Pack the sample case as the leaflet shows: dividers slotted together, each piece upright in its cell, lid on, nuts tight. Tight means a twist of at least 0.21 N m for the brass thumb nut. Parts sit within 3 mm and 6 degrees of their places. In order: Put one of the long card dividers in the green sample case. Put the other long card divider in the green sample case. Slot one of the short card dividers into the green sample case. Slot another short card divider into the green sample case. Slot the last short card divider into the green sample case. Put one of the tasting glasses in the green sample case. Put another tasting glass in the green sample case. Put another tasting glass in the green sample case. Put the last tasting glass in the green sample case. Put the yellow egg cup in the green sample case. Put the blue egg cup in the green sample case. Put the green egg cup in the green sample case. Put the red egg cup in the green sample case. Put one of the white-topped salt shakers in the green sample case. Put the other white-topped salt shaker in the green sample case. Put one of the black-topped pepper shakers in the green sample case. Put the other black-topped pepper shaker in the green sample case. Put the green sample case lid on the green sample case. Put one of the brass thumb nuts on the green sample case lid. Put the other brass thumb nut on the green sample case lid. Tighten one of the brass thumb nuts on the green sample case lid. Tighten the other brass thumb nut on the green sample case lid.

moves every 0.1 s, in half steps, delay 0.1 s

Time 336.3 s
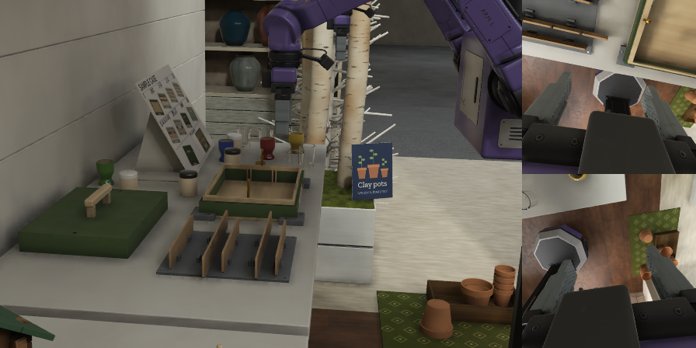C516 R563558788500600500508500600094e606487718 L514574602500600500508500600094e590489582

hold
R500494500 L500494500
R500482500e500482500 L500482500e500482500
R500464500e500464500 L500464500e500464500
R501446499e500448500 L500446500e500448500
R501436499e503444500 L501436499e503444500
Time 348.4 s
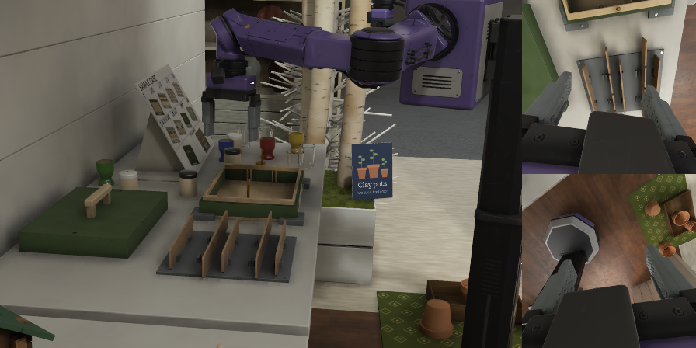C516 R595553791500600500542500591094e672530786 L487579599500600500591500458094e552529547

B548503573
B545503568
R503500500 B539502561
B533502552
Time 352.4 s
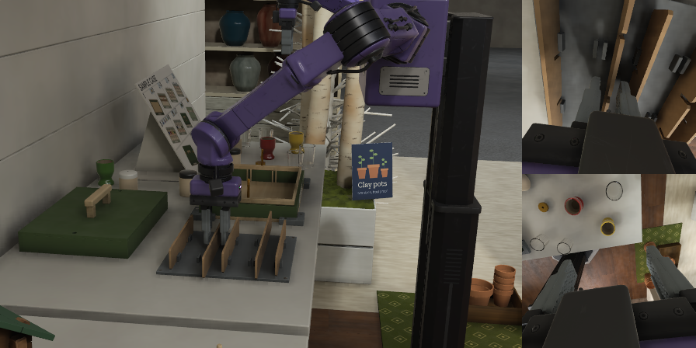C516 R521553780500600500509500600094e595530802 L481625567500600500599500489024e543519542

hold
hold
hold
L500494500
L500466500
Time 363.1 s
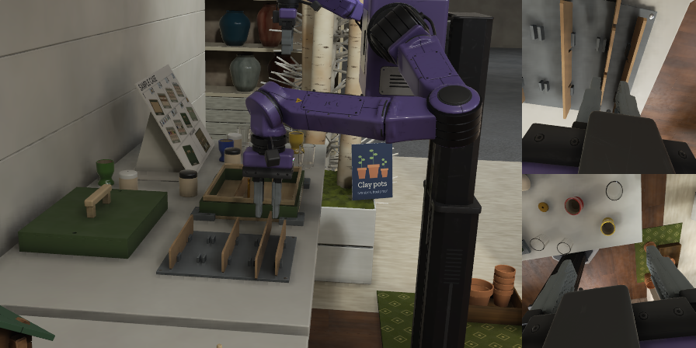C516 R521553780500600500509500600094e595530802 L506611567500600500599500489022e587554543

hold
L494520500
L487538502
L486552503e480508501
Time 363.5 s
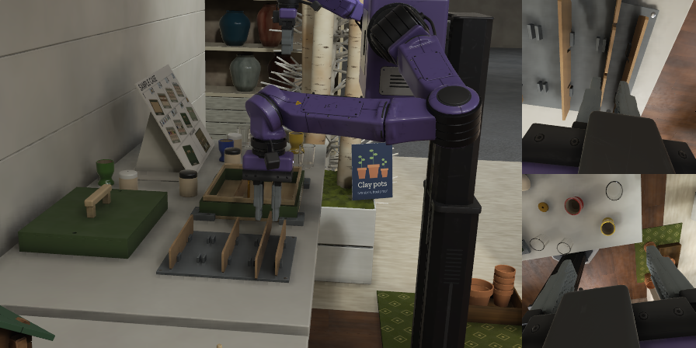C516 R521553780500600500509500600094e595530802 L506612567500600500599500489022e587554543

L487556502e485514505
L493554502e493518507
L497548500e496516507
L501532501e500512506
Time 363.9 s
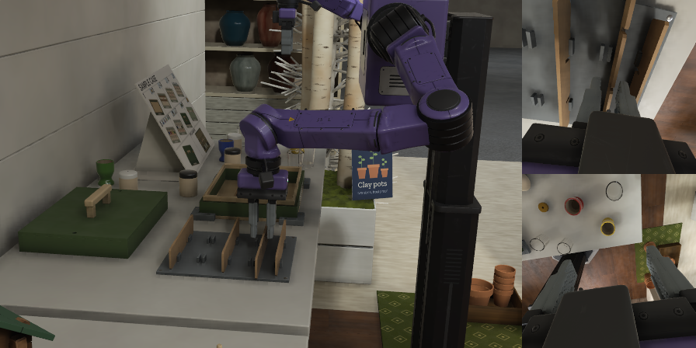C516 R521553780500600500509500600094e595530802 L504621567500600500599500489022e584556543

L501516501
hold
L500500500500498500478
L500500500
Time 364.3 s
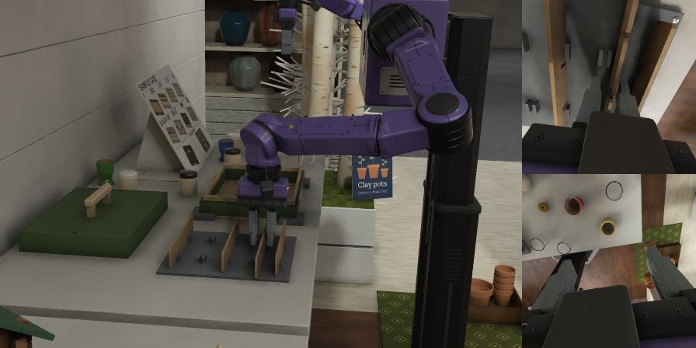C516 R521553780500600500509500600094e595530802 L504625567500600500599500489022e584557543

hold
hold
L500494500
L500466500
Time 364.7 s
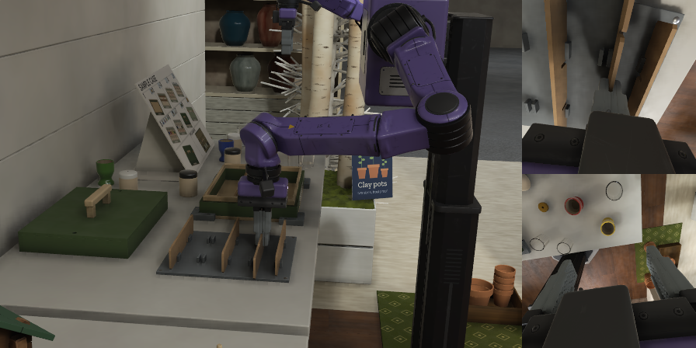C516 R521553780500600500509500600094e595530802 L504625567500600500599500489003e584557543

L500434506e501478490
L501410528e494470486
L504404556e478464482
L505418590501502499500e457452476
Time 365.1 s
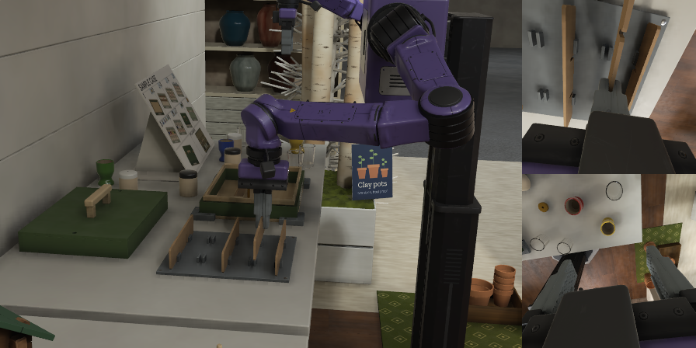C516 R521553780500600500509500600094e595530802 L504615569499600500599501490003e584554542

L505438614e433440472
L505458623e413424473
L505466620504500498500e393392479
L506474605e381334489
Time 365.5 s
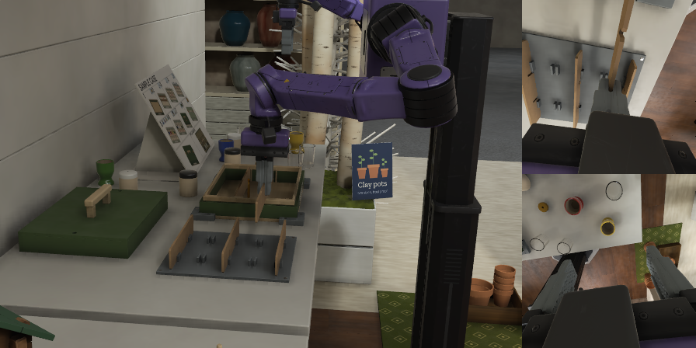C516 R521553780500600500509500600094e595530802 L505604588500600500599500489003e574545538

L507480586503498500500e381318509
L505486573
L505490573
L504494589504500498500
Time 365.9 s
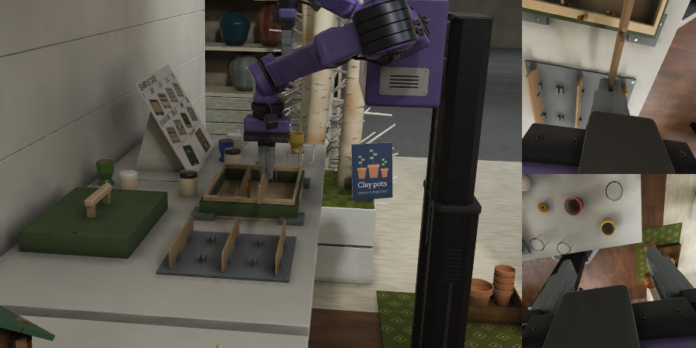C516 R521553780500600500509500600094e595530802 L506601602500600500599500490003e554516538

L506500610
L505508629
L507518638
L508526643506500500500e383480626
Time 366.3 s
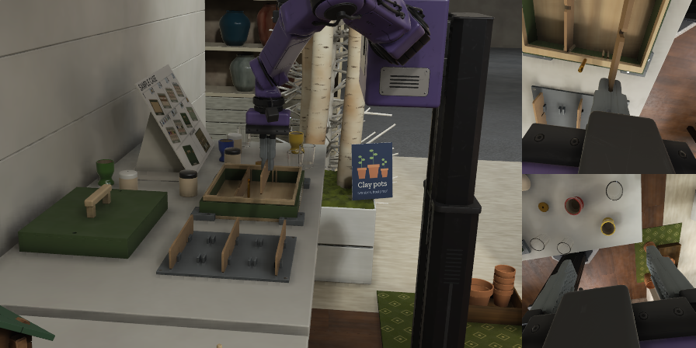C516 R521553780500600500509500600094e595530802 L507601617500600500599500490003e534501552

L508530640e397500626
L509530633e414512620
L509528621506500500500
L508532593
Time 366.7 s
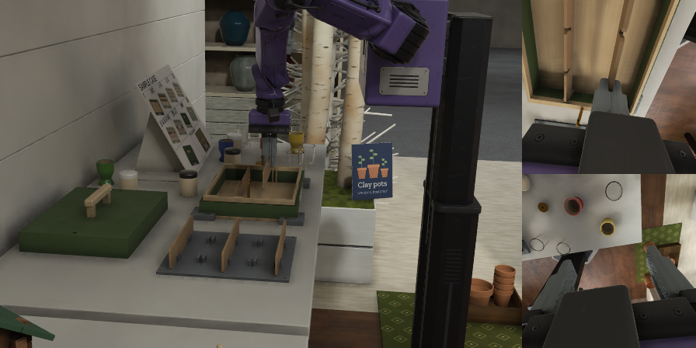C516 R521553780500600500509500600094e595530802 L508605641501600501599499490003e515498574

L504536559
L501530528
L499518510
L499506501501500501500
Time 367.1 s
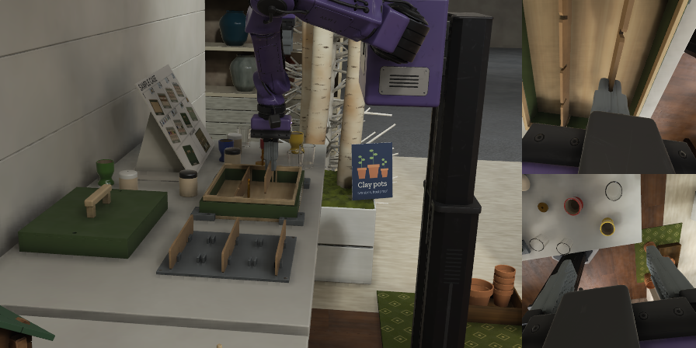C516 R521553780500600500509500600094e595530802 L509611654501600503599499490003e508502588

hold
hold
L500500500
L500504500
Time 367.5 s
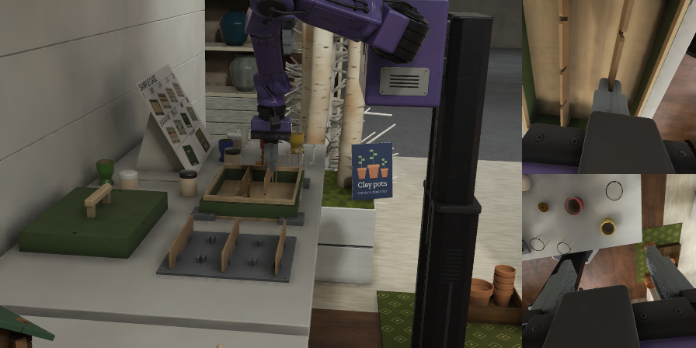C516 R521553780500600500509500600094e595530802 L509612654501600504599500489003e507502588

L501508499500502500500
L501512499
L501512499
L500510497
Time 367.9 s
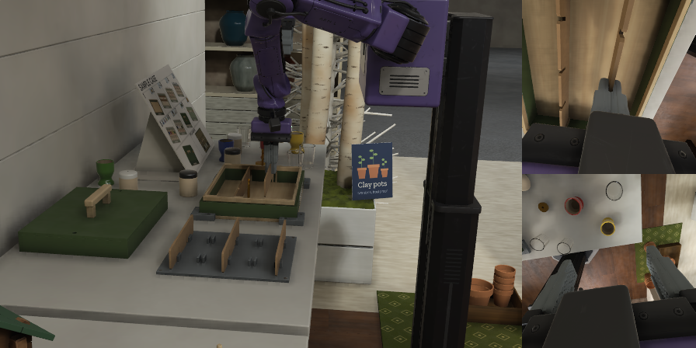C516 R521553780500600500509500600094e595530802 L509613654501600504599500489003e507503588

L498506493
L500506492499500501500
L498506493496500502500
L500506497
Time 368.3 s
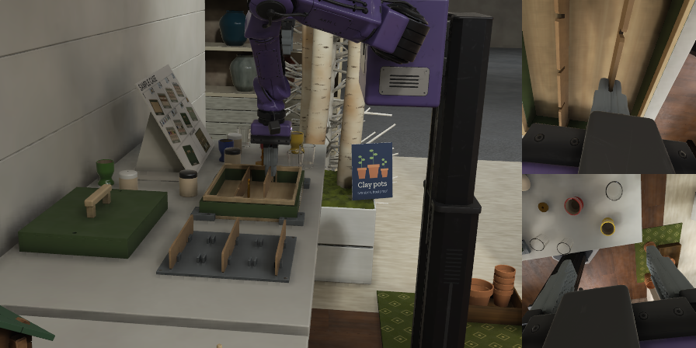C516 R521553780500600500509500600094e595530802 L509615653500600503599500489003e507504588

L499506499493500502500
L501506499
hold
hold
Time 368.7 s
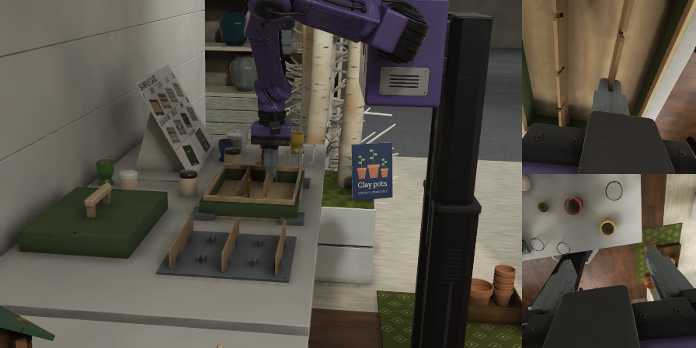C516 R521553780500600500509500600094e595530802 L509616653499600500599501489003e506503591

hold
hold
L500504500e498508496
L499508501
L496508502
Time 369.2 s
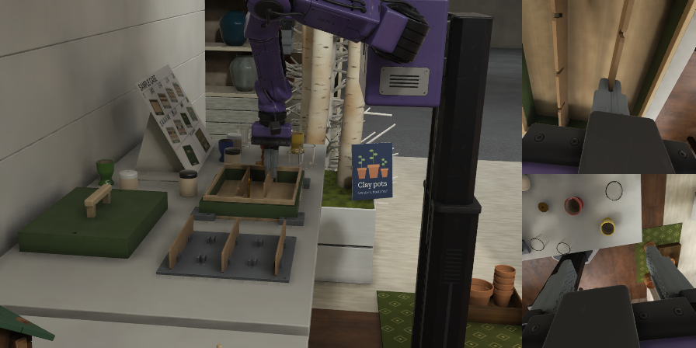C516 R521553780500600500509500600094e595530802 L509616653499600500599501488003e506504591

hold
L493502502
L493502502
L492502500
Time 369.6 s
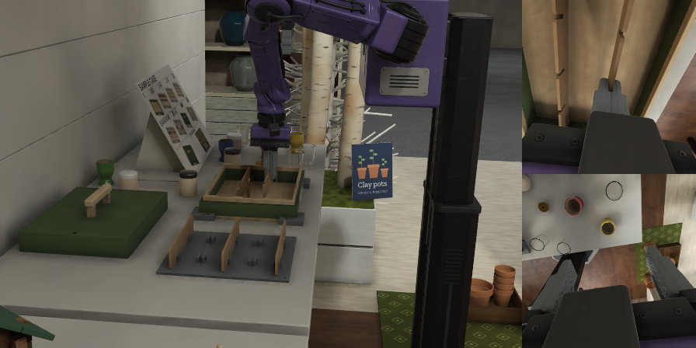C516 R521553780500600500509500600094e595530802 L508617653499600500599501488003e506505591

hold
hold
L500500500500500500500
L503500500
L506502500
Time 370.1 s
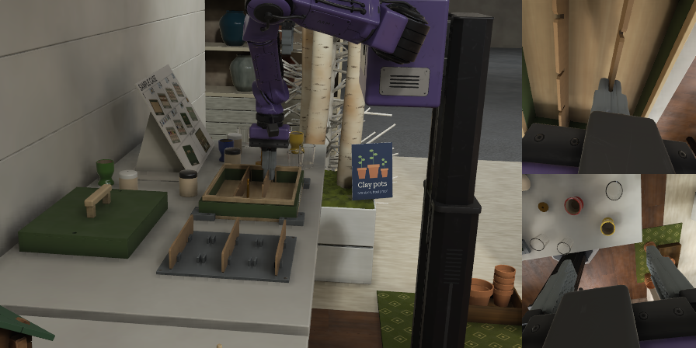C516 R521553780500600500509500600094e595530802 L508617653500600500599500489003e506505591

L508502500
L510502498
hold
hold
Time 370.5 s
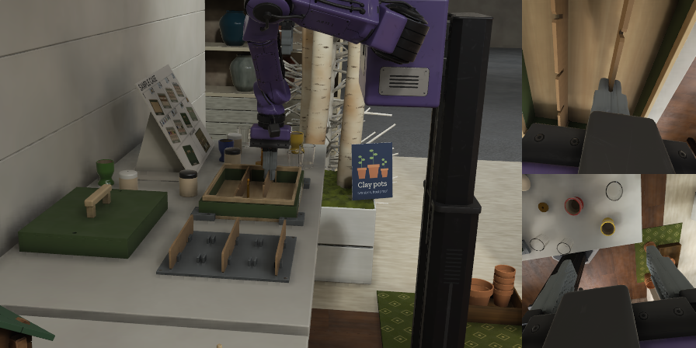C516 R521553780500600500509500600094e595530802 L508617653499600500599501489003e506505592

L501502499
L499502499
hold
hold
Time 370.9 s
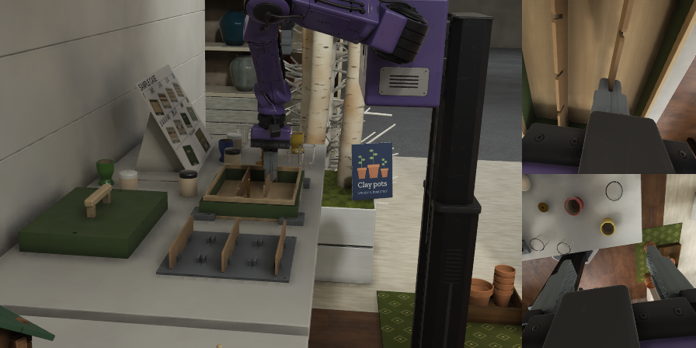C516 R521553780500600500509500600094e595530802 L508617653499600500599501489003e506505592

hold
L500510500
L500522500
L500532500
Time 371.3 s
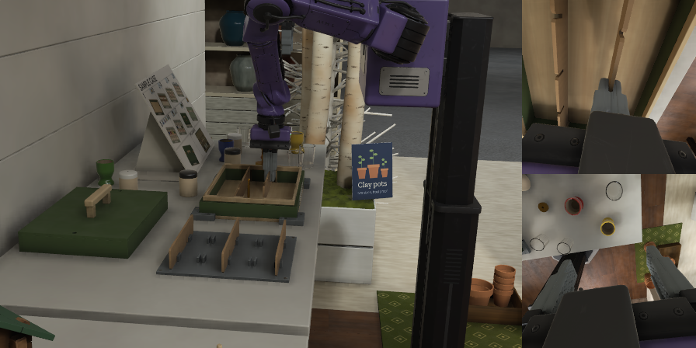C516 R521553780500600500509500600094e595530802 L508618653500600500599500489003e505505592

L500536500
L500530500e493524507
L500522500e494520503
L500512500
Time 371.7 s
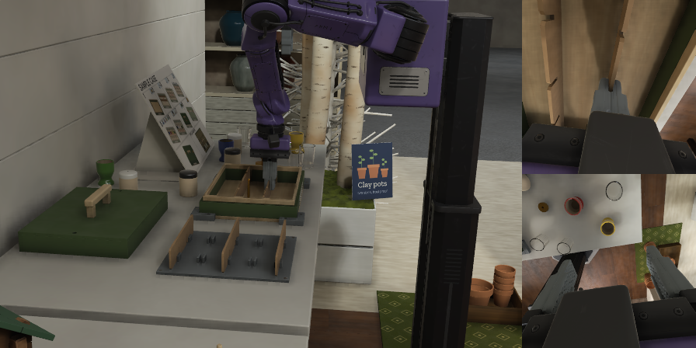C516 R521553780500600500509500600094e595530802 L508624653500600500599500489003e504509594

L500506500
hold
L500502500500500500519
hold
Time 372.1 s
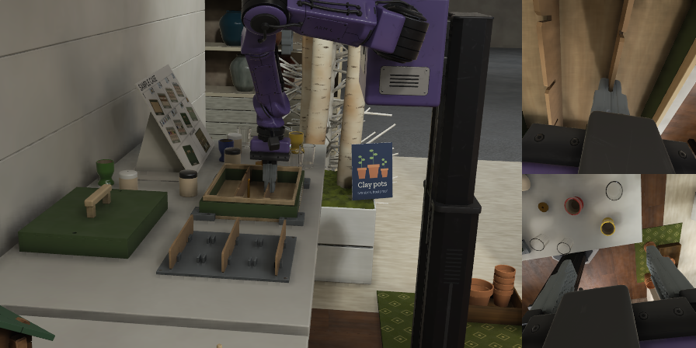C516 R521553780500600500509500600094e595530802 L508625653500600500599500489003e504511594

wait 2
L500498500
L500490500
L500478500
L500460500
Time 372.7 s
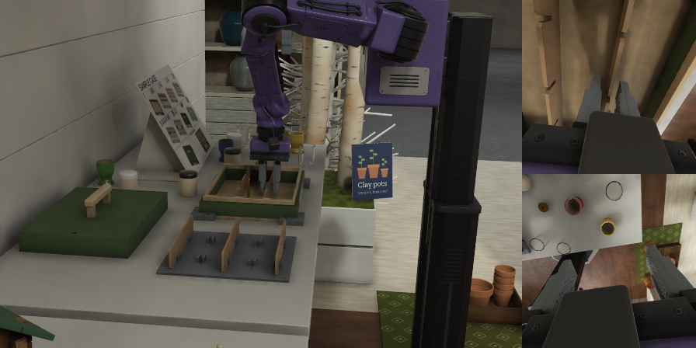C516 R521553780500600500509500600094e595530802 L508625653500600500599500489022e504511594

L501444499
L500426497e520452473
L495414490e527448460
L483410465e539452435
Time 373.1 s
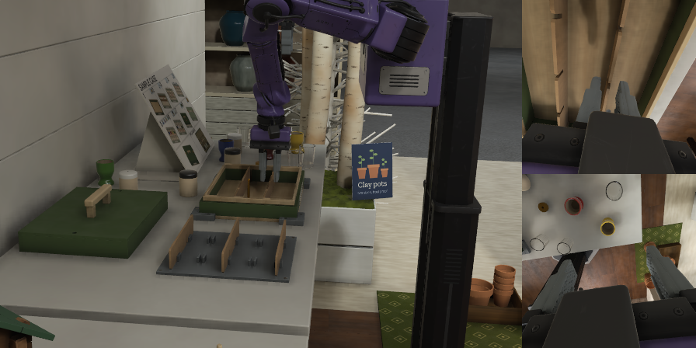C516 R521553780500600500509500600094e595530802 L508616653499600500599501489022e506504591

L468416434e553456409
L454436407e561476392
L446458388e566494386
L441474379e568510391
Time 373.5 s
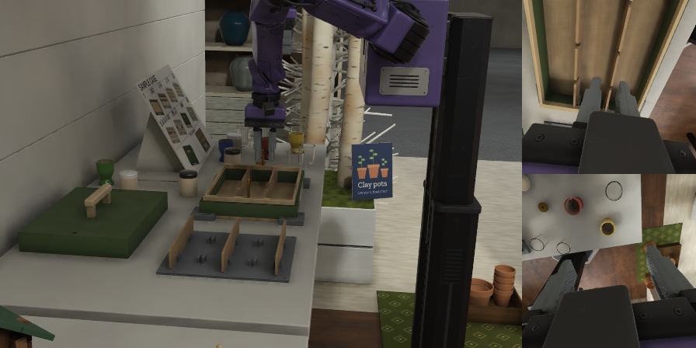C516 R521553780500600500509500600094e595530802 L504602644499600500599501489022e514497577

L440482374e571520399
L437488374e570526409
L440494374e567534420
L438502373
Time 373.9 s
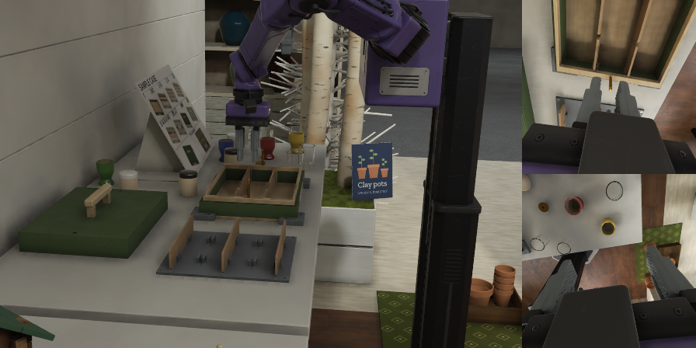C516 R521553780500600500509500600094e595530802 L494598624500600501599501489022e526499559

L438512373
L440524374
L440532377
L440540377e518540478
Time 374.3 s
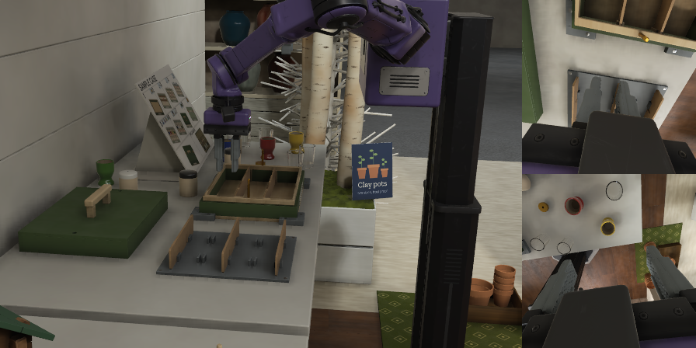C516 R521553780500600500509500600094e595530802 L484598605500600501599500489022e535505549

L440542377
L443544377
L444544381
L452538397
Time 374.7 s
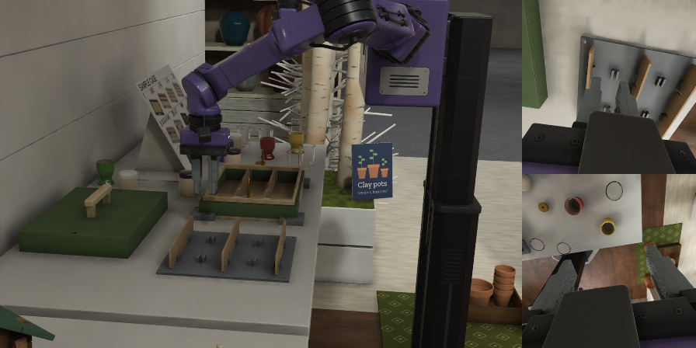C516 R521553780500600500509500600094e595530802 L473606583500600501599500489022e538511546

L461530419
L476518450
L488508475
hold
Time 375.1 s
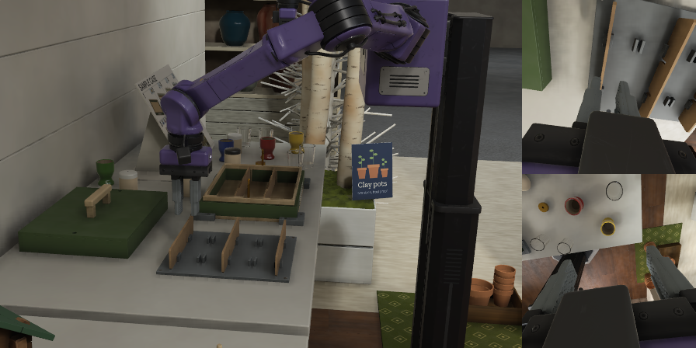C516 R521553780500600500509500600094e595530802 L466611569500600501599500489022e536514547

hold
hold
L494520503
L490538505
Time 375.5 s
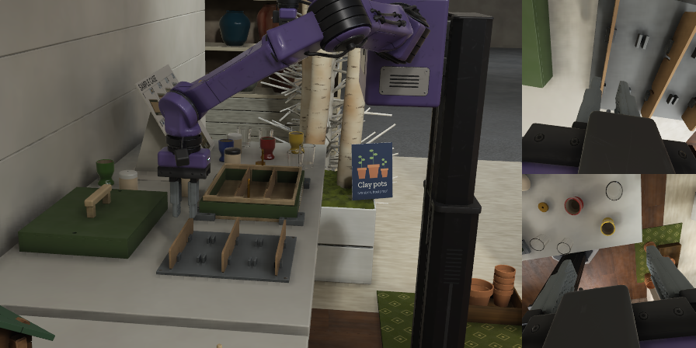C516 R521553780500600500509500600094e595530802 L466611567500600500599500489022e535514547

L489554503
L492558503e474520516
L496554502e476526513
L499548499
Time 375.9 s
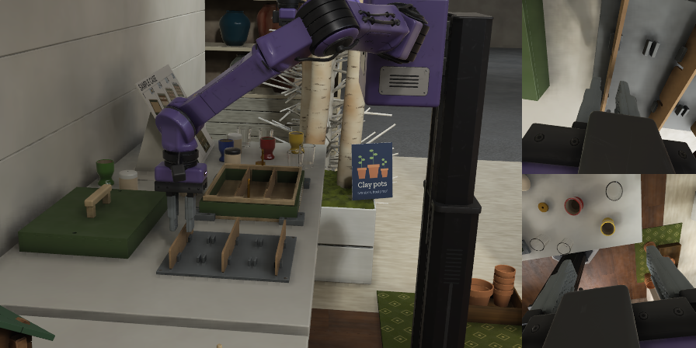C516 R521553780500600500509500600094e595530802 L464620568500600500599500489022e531516550

L501532499
hold
hold
L500500500500498500478
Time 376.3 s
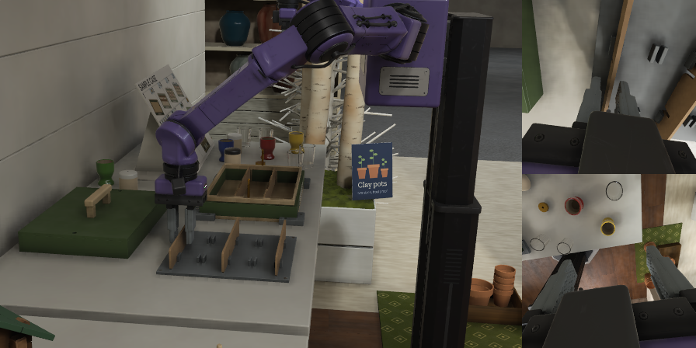C516 R521553780500600500509500600094e595530802 L464625568500600500599500489022e528519551

L500500500
hold
hold
L500494500
L500466500
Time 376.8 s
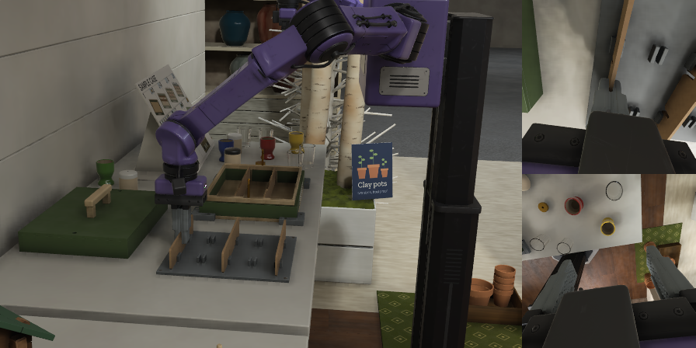C516 R521553780500600500509500600094e595530802 L464625568500600500599500490003e528519551

L502432504
L506402517
L512390531499496499500e539464479
L520402552499484499500
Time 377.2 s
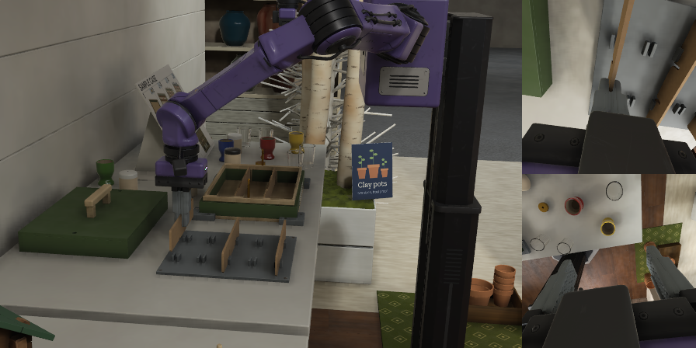C516 R521553780500600500509500600094e595530802 L464614569499600500599501490003e532515549

L525424567500468500500
L532448585501456499500
L537462598501452499500
L540468606501450499500
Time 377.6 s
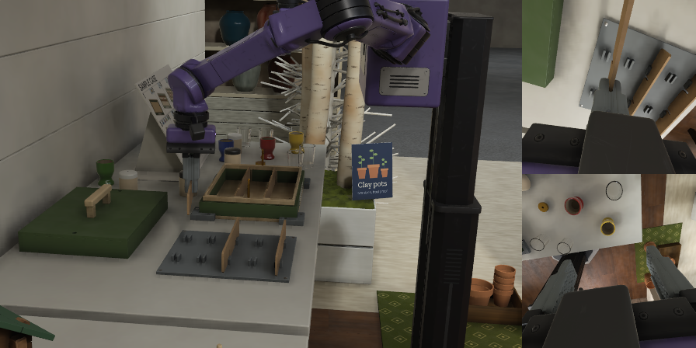C516 R521553780500600500509500600094e595530802 L468601581499600500600501508003e536510547

L541472611503452500500e482462525
L541474613503450500500e477462530
L541476613503452500500
L541478613503452500500
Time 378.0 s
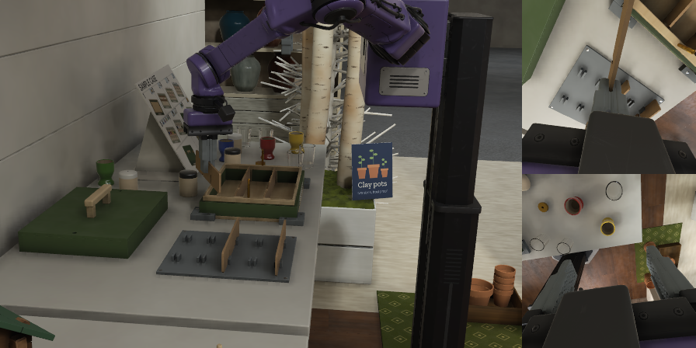C516 R521553780500600500509500600094e595530802 L475596599499600500593501537003e534503551

L541484613503452500500
L541490613503450500500e459454563
L541496613503450500500e457460572
L543504612503450500500e456464582
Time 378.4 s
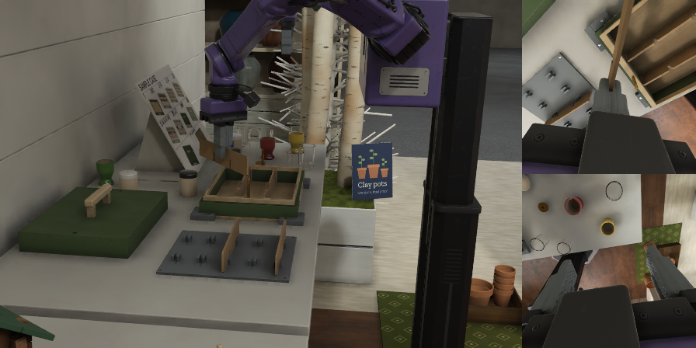C516 R521553780500600500509500600094e595530802 L482594619498600500579501562003e527494561

L543510612501452501500e455466595
L540516612503452503500
L541520613503452503500
L541522613503452503500
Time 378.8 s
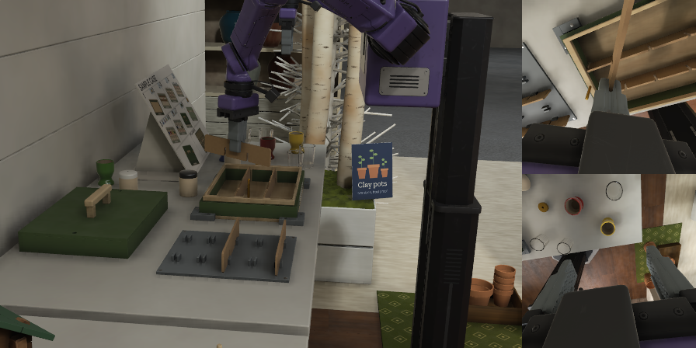C516 R521553780500600500509500600094e595530802 L489596638497600500558502582003e519488577

L541522613501452501500e469486623
L540522615503452500500
L540526612504452501500
L535534599503456503500
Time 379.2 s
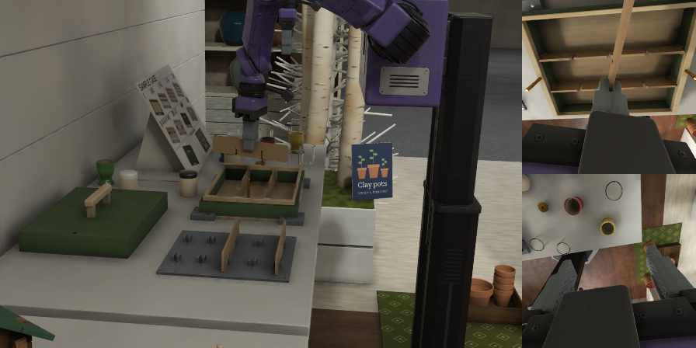C516 R521553780500600500509500600094e595530802 L496600657496600499532502595003e514484598

L531544584503462503500
L520558557501474501500e490530584
L511564535
L503548514
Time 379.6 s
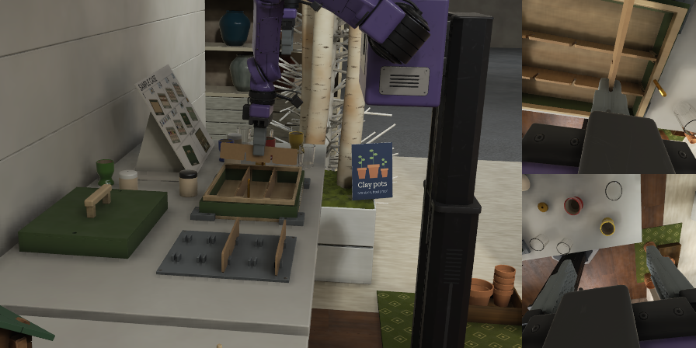C516 R521553780500600500509500600094e595530802 L501607670495600499512501599003e513486618

L500526503
hold
hold
hold
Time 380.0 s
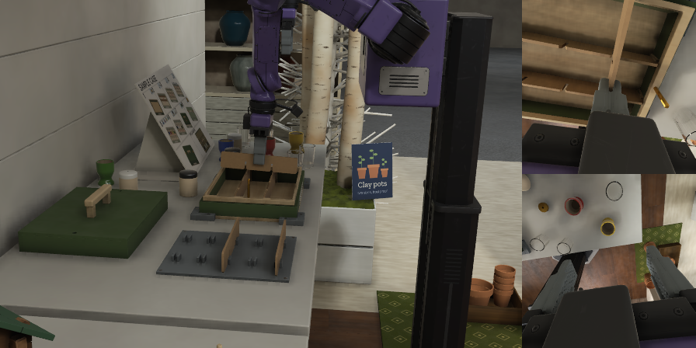C516 R521553780500600500509500600094e595530802 L502612671495600500511501599003e511490622

hold
L499504501501500499500
L500506500
L500510500
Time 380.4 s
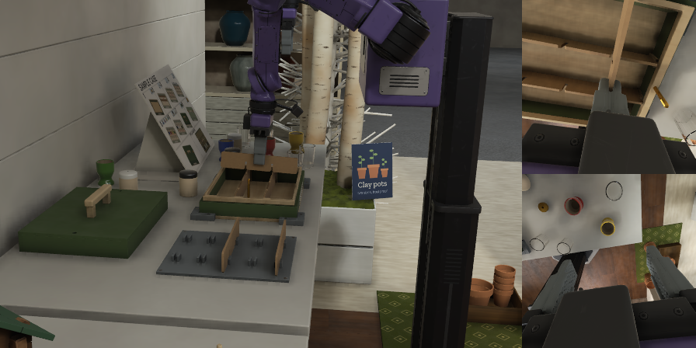C516 R521553780500600500509500600094e595530802 L502612671495600500511501599003e511490622

L503512500
L503512500
L506510500
L503508500501500499500
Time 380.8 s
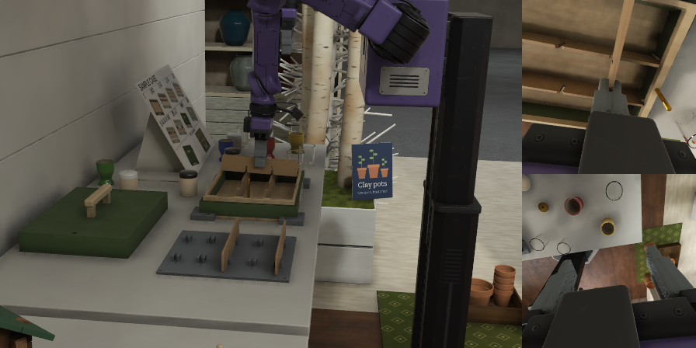C516 R521553780500600500509500600094e595530802 L502614671496600500511500599003e511491623

L501510499501500496500
L499512499500500494500
L499514499498500493500
L497514500
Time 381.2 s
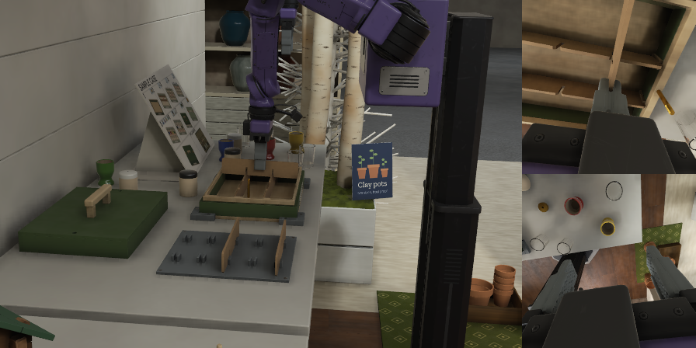C516 R521553780500600500509500600094e595530802 L502616671498600500511500599003e510493622

L499514501500500497500
L499514501
L500514500
L500514500
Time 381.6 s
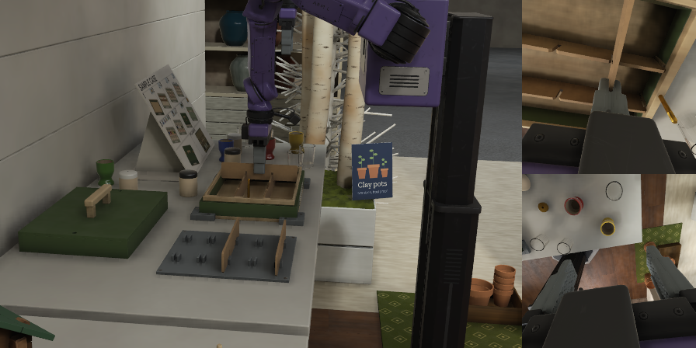C516 R521553780500600500509500600094e595530802 L502619671500600500511500599003e509496622

L501514499
L500514500
L500510500
L500508500
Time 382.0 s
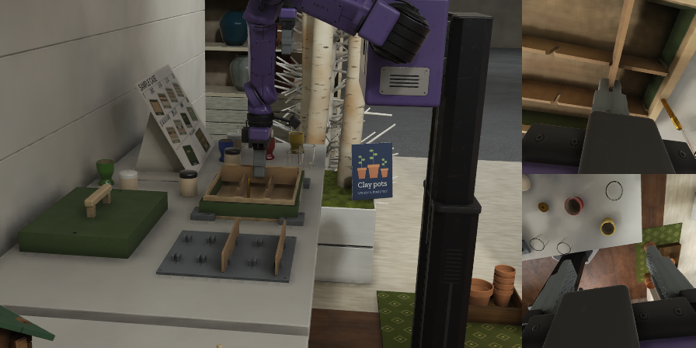C516 R521553780500600500509500600094e595530802 L502621671500600500511500599003e508497624

hold
hold
hold
hold
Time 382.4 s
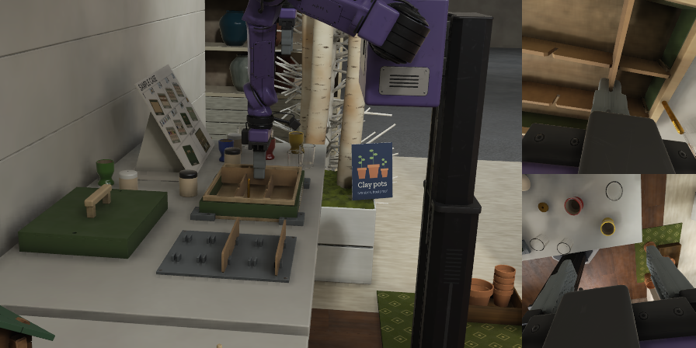C516 R521553780500600500509500600094e595530802 L502622671500600500511500599003e508498624

L500508500
L500516500e494514500
L500520500
L500518500
hold
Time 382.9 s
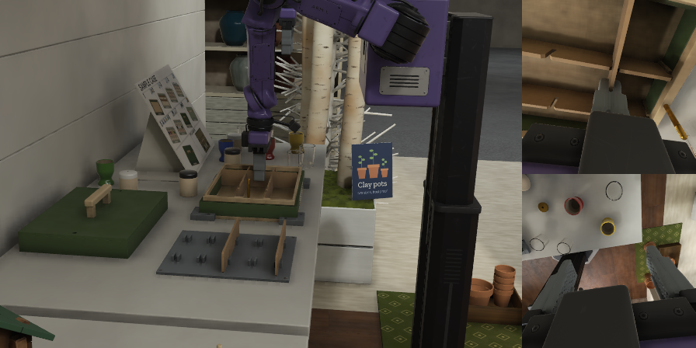C516 R521553780500600500509500600094e595530802 L502624671500600500511500599003e507499624

L500506500
hold
L500504500500500500519
hold
